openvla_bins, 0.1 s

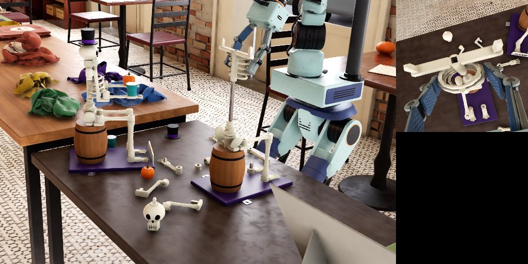R 118 -188 1519, -48 88 -2, -60 -31 74, 83. Base. Camera 741, 4 -93 -36

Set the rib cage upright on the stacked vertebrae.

128 130 129 128 128 128 146 128 128 128
